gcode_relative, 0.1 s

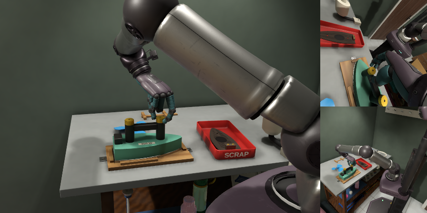R 522 5 127, -1 0 -100, -92 -38 1, 27, tips 12 26 124, 25 67 125, 6 69 126, -10 42 56, -22 42 51. Base. Camera -133 435 426, 79 -52 -32, -54 -84 1

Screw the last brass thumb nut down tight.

G91 G1 X-1.1 Y0.3 Z12.0 A0.2 B-0.4 C1.6 S35.7
M100 (index) -0.1 -1.3 -0.1
M100 (little) -1.1 0.8 -0.8
